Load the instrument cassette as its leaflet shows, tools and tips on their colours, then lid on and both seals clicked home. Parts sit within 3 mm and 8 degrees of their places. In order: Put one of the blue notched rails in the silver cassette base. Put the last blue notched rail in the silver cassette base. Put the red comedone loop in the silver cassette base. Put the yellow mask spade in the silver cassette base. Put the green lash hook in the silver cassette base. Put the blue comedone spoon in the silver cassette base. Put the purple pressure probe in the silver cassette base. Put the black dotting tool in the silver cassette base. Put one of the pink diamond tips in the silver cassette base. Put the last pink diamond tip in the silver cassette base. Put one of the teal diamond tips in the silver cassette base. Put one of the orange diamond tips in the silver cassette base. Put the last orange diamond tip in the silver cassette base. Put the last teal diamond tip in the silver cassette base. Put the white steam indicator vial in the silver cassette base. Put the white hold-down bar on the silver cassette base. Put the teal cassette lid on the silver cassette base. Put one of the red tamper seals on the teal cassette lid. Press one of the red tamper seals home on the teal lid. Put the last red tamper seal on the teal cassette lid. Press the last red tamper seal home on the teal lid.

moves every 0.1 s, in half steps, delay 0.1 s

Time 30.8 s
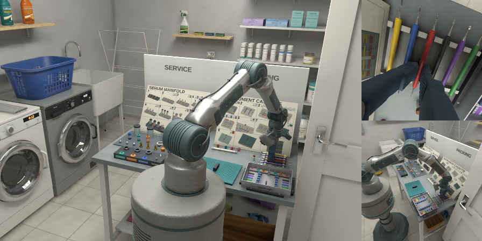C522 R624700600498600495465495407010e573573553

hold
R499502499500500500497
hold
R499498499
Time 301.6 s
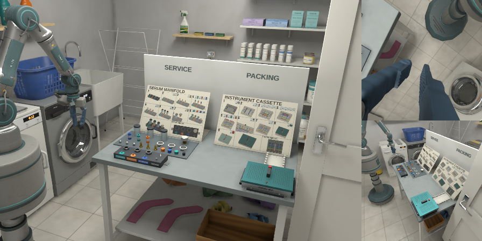C522 R363669641500600500400500507022e333526594

B531520494
B533522494
B536524493
B539525493
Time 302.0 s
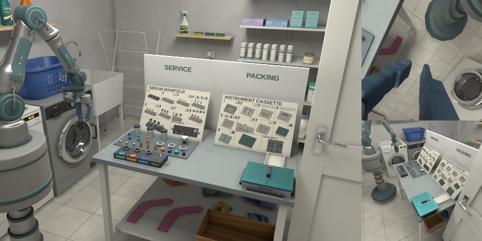C522 R366669656500600500400500508022e335526609

B541526493
B543528492
B545529491
B547531491
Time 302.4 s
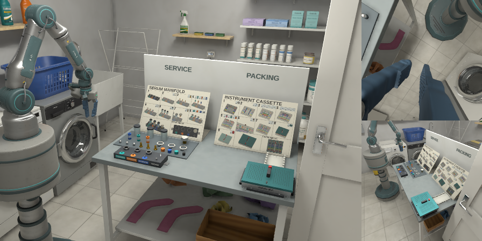C522 R370669676500600500401500511022e338526629

B549532491
B551533491
B553534490
B555536490
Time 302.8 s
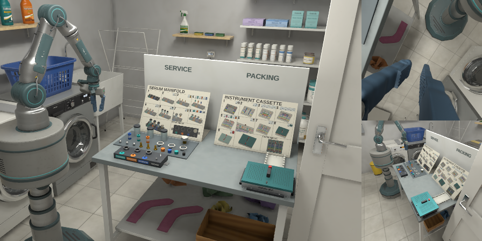C522 R376669699500600500401500513022e343526653

B557537490
B558537490
B559538489
B560539489
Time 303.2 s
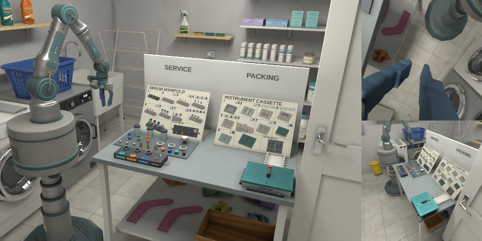C522 R383669725499600500401500517022e349526680

B561540489
B563540488
B564540488
B564541488
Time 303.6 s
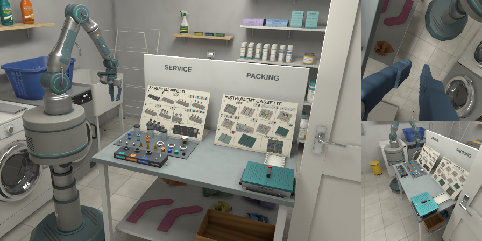C522 R392669754500600500402500520022e356526710

B564542488
B565542488
B566542488
B566542488
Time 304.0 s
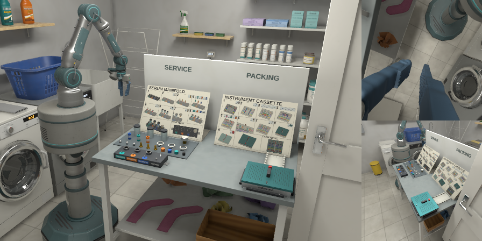C522 R403669783500600500403500523022e365526740

B566542488
B566542488
B565543488
B565542488
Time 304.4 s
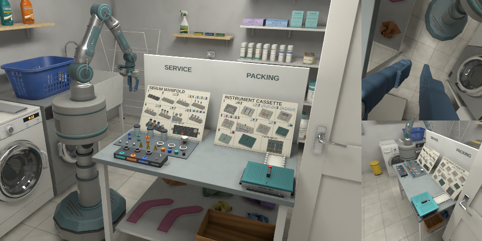C522 R415669813499600500404500527022e375526771

B565542488
B564541488
B563541488
B563540489
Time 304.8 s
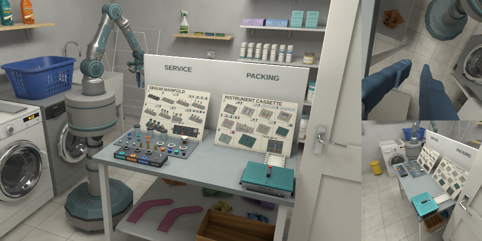C522 R427669841499600500405500530022e386526801

B562540489
B561539489
B559538489
B558537489
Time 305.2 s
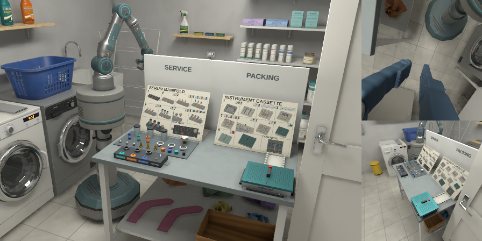C522 R440669868499600500406500533022e398526830

B557537489
B555536490
B553535491
B551533491
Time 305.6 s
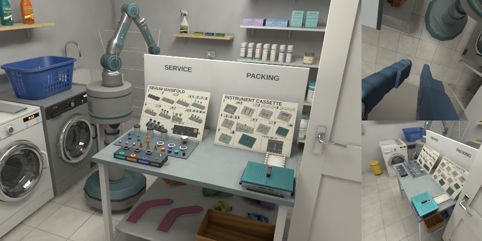C522 R453669892499600500407500536022e409526855

B550532491
B548531491
B546530491
B543528492
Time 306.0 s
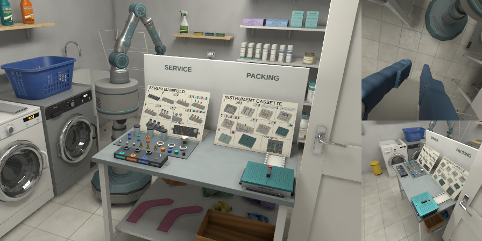C522 R464669913499600500408500539022e420526878

B541526492
B539525493
B537524493
B534522494
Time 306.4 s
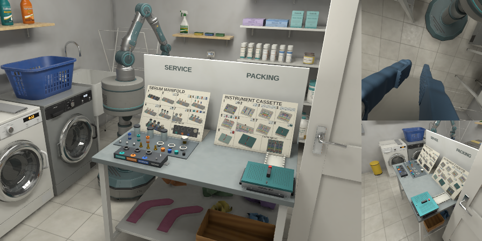C522 R474669930499600500409500541022e430526896

B531520494
B529519495
B526517495
B523515496
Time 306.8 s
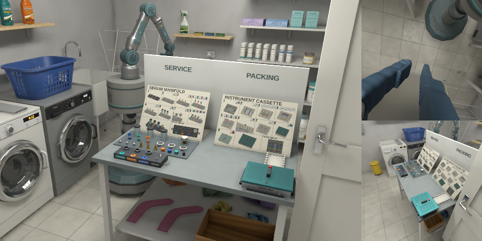C522 R482669943499600500409500542022e437526910

B520514496
B518512497
B515510497
B512508498
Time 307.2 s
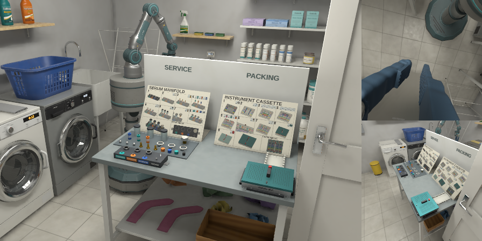C522 R487669951499600500410500543022e442526919

B509506498
B507504499
hold
hold
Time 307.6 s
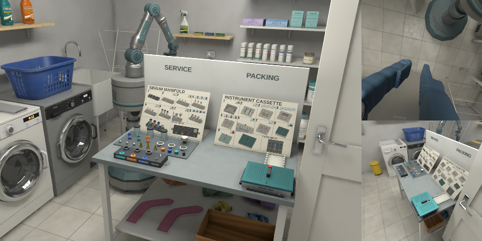C522 R489669954499600500410500544022e445526923

hold
hold
hold
B501500499
B504502494
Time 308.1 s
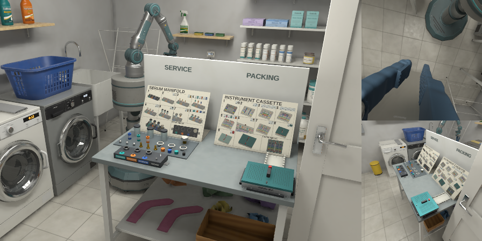C522 R489669954499600500410500544022e445526924

B508504488
B512506481
B517508475
B521509468
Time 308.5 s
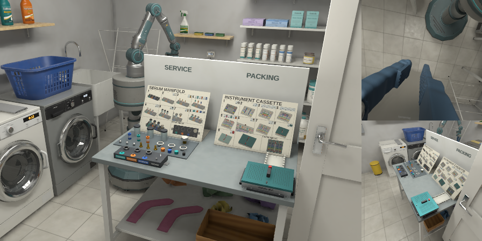C522 R494669954500600500412500548022e448526925

B525511462
B529513456
B533514451
B536515445
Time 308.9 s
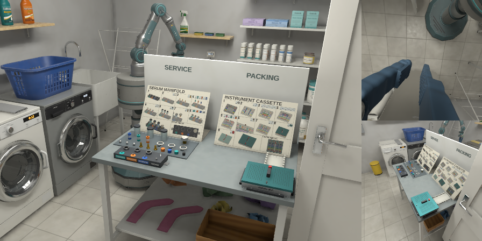C522 R508669952500600500418500558022e458526929

B539516440
B543518436
B546519431
B548520427
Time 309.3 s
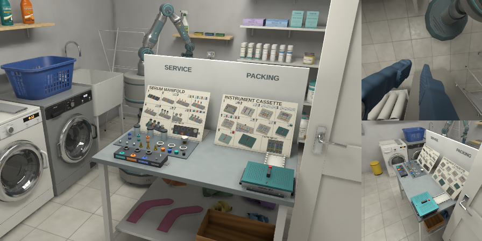C522 R529669946499600500430500571022e475526932

B551520424
B553521421
B555522418
B556522416
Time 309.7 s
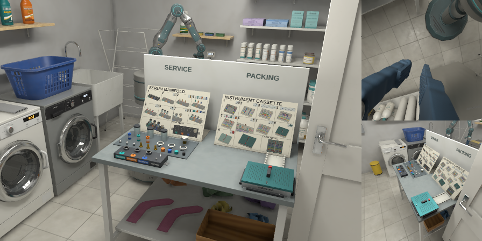C522 R553669933499600500448499586022e497526932

B557522415
B557523414
B558523413
B558523413
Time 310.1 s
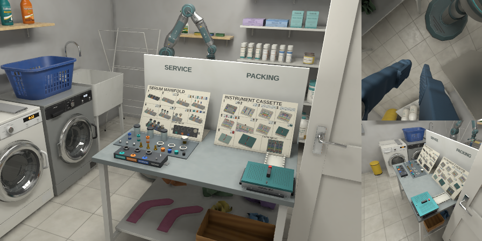C522 R576669913500600500472499596022e520526926

B558523414
B557523415
B556522416
B555521418
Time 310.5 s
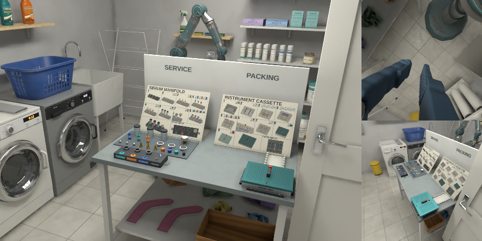C522 R593669888500600501497499600022e543526914

B553521421
B551521424
B549520427
B546519431
